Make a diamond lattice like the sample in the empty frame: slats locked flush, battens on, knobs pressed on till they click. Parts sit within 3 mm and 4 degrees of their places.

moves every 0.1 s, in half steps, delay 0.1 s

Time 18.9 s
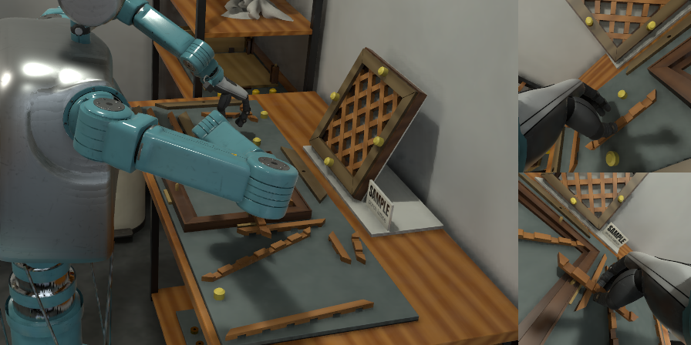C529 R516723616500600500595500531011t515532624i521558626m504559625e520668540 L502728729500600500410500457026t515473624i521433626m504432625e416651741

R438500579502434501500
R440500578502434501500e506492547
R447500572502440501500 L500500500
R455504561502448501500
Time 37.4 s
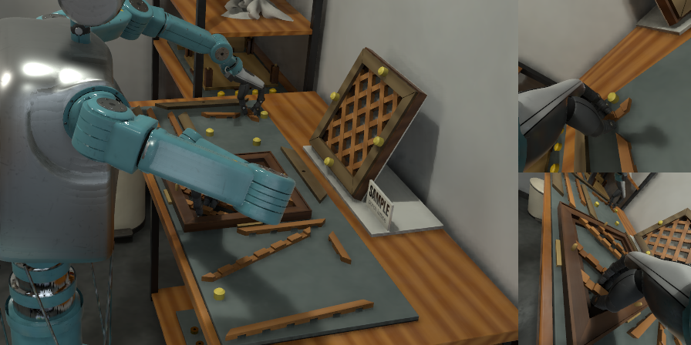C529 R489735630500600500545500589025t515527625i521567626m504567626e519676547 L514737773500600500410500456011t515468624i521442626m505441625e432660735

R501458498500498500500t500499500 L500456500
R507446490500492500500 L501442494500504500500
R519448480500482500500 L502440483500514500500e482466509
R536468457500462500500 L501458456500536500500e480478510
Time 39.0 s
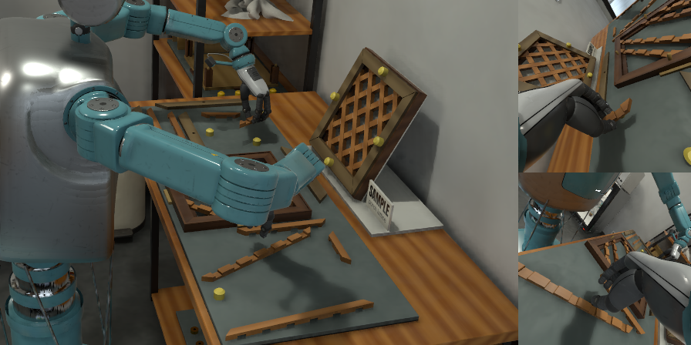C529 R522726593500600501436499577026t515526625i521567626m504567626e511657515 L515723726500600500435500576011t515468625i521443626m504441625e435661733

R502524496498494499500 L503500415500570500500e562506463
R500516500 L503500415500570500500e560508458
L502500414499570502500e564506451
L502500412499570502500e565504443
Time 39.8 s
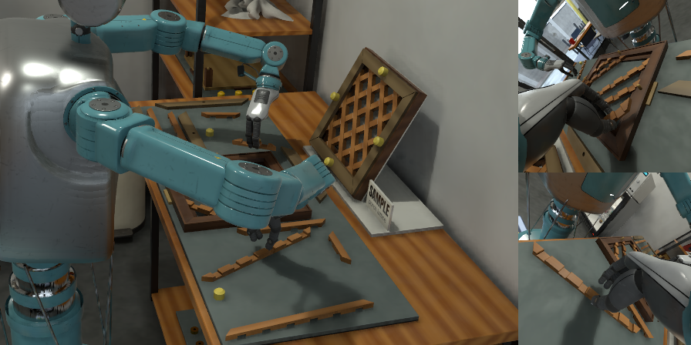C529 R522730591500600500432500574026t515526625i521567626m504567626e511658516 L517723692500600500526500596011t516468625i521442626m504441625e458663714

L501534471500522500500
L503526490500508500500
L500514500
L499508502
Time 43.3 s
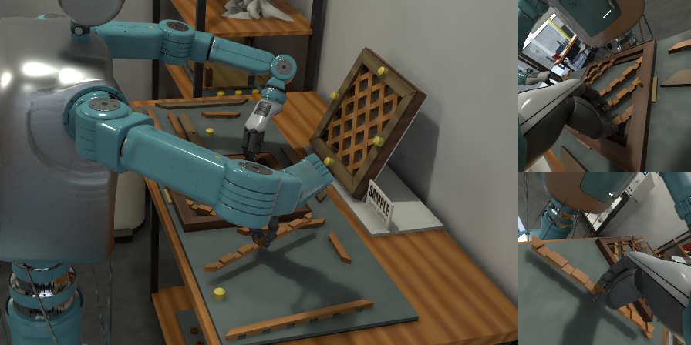C529 R522728592500600500434500575011t515532624i521558626m504559625e511658516 L516726687500600501539499592026t516474625i521433626m504433626e463666707

R471478593500550500500e517478528 L451488545498442499500e406484603
R467492604500558500500e525474545 L451498547497440501500e402492588
R467498600500556500500 L455498543497444501500e409492569
R468500593502552501500 L460500536498448499500e416492555
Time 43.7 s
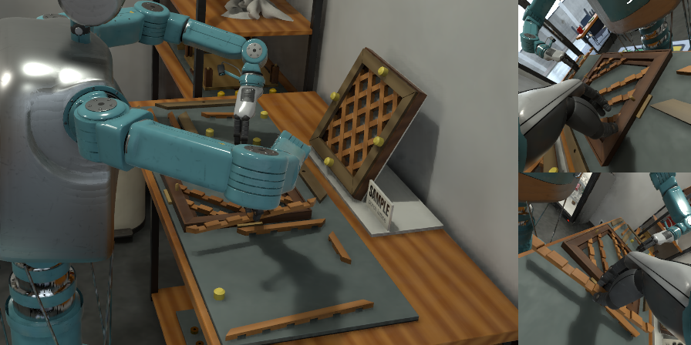C529 R516723610501600499463501593011t515532624i521558626m504559625e514653521 L507723696500600501500499600026t516474625i521433626m504432626e445661727

R469500587502548501500e526486570 L463500535498452499500
R471500584502546501500e522518564 L463500535498456499500
R470502590501550498500e521558568 L460502536500452500500
R467500606501558498500e519576594 L455500543500442500500
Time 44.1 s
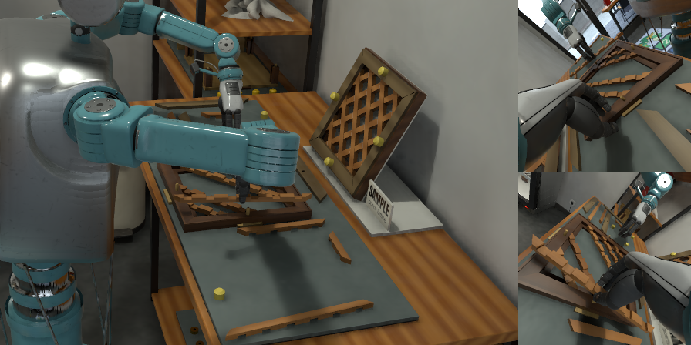C529 R510724629500600499498501600011t515532624i521558626m504559625e520651535 L499723703501600500465500594026t516474625i521433626m504432626e428659737

R465498610503562499500e513562615 L447500550499436502500
R471500597503554499500 L446500552497434501500
R479508572504540497500 L449500551500434500500
R485524544503526499500 L447500550500432500500
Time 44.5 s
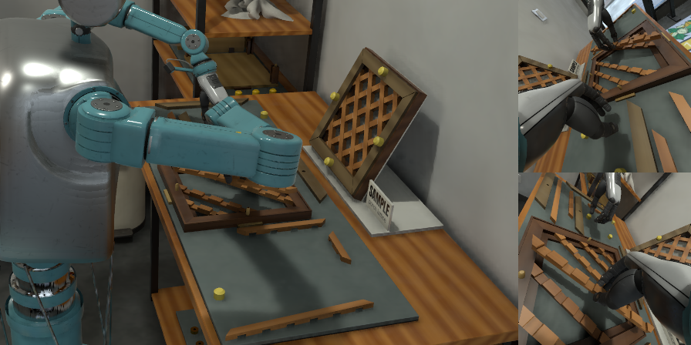C529 R503724650499600499537501593011t515532624i521558626m504559625e523663557 L488723714500600500426500568026t516474625i521433626m504432626e407657742

R493534523501514498500 L445500549500432500500
R497530510 L447500550500434500500
R499518502 L447500550500434500500
R501510498 L447500550500432500500
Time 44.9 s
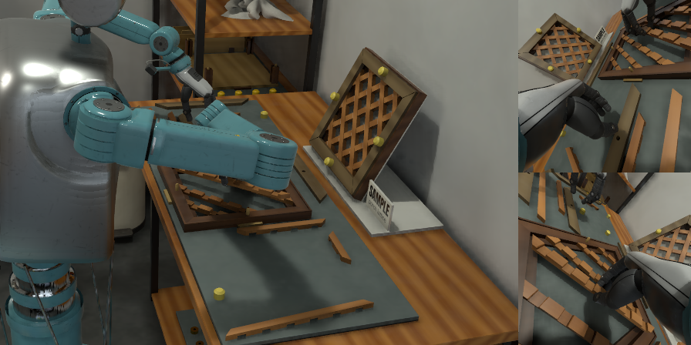C529 R502729654500600500545500589011t515532624i521558626m504559625e521669566 L477723724500600500403500525026t516474625i521433626m504432626e387656742

L447502550500432500500
R500502500t503514495m500497499 L450510549500434500500
L459518540500448500500
L479528521500472500500
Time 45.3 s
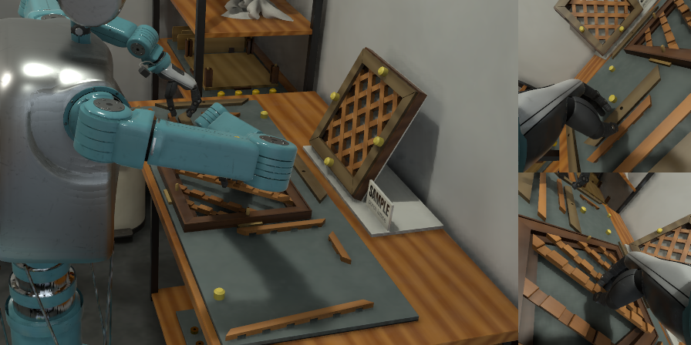C529 R502730654500600500545500589011t515533624i521558626m504559625e521670566 L465725735501600500403501477026t516474625i521433626m504432626e373657738

L493530505499490502500
L500520500
L500510500
hold
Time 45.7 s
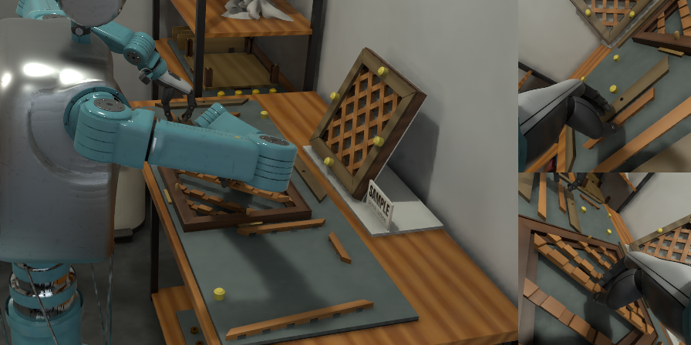C529 R502730654500600500545500589011t516533624i521558626m504560625e521670566 L464729736500600500405500469026t516474625i521433626m504432626e372657737

hold
hold
R501506498503500504500
R499512497504502506500
R499516497502502505500
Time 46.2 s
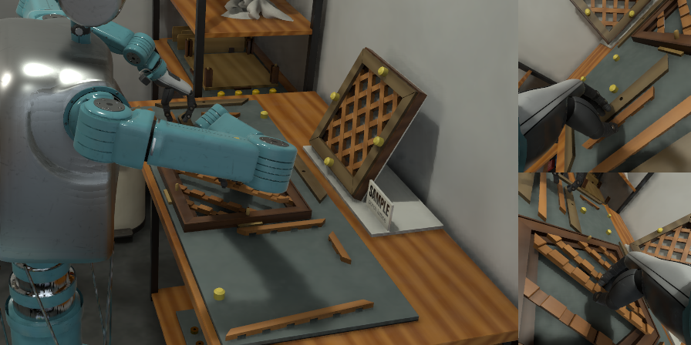C529 R501731654498600501546500589011t516533624i521558626m504560625e521671565 L464730736500600500405500469026t516474625i521433626m504432626e372657737

R500518500
R500516500
R500512500t502513496i499489496
R497508496
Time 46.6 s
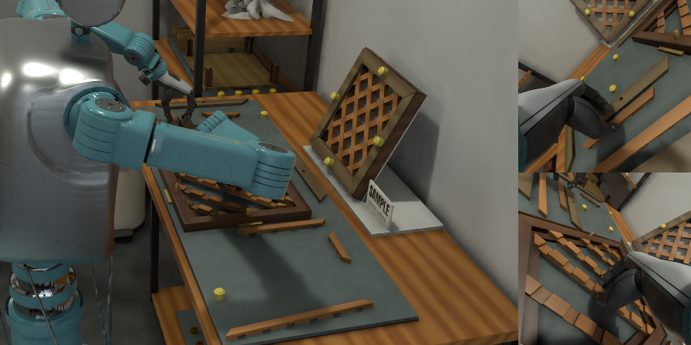C529 R501734654497600501546500589011t516533624i521558626m504560625e520673564 L464730736500600500405500469026t516474625i521433626m504432626e372657737

R496504494e502496496
R497502492
R498502495t501510497i500491497
Rt500503499i500497499m500499500
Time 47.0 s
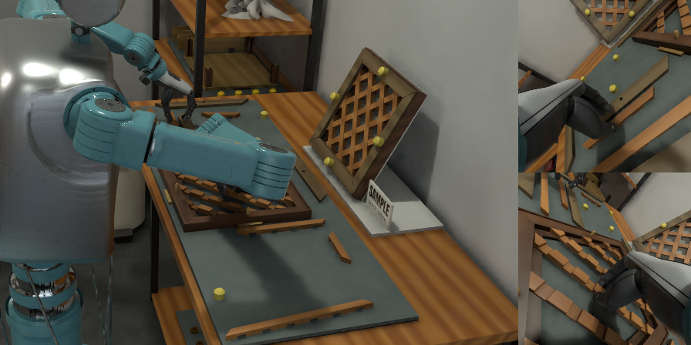C529 R501735653497600502546500589011t516533624i520558626m504559625e520673564 L464730736500600500405500469026t516474625i521433626m504432626e372657737

R499500497t500499500i500501500m500501500
Rt500499500i500502500m500502500
Rt500499500i500502500m500502500
Rt500498500i500502500m500502500
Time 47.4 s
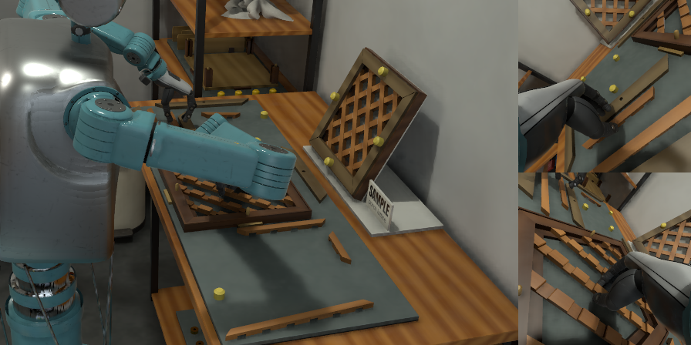C529 R501735652497600502546500589015t515531624i521561626m504561625e520673563 L464730736500600500405500469026t516474625i521433626m504432626e372657737

Rt500494500i500506500m500505500
Rt500495500i500507499m500505500
Rt500498500i500505499
Ri500502499
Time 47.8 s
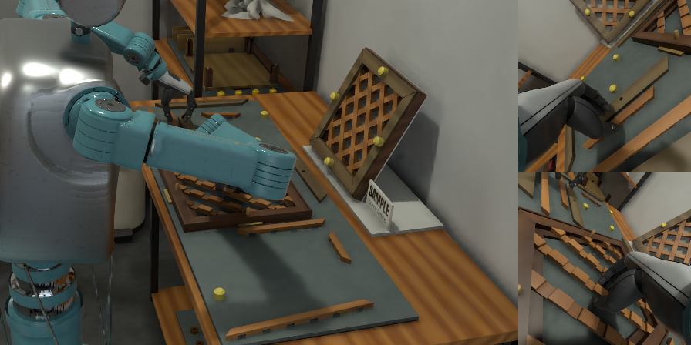C529 R501735652497600501546500589025t515526624i521566626m504566625e520673563 L464730736500600500405500469026t516474625i521433626m504432626e372657737

hold
Ri500499500
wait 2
L492514498
L485528495
L487528496
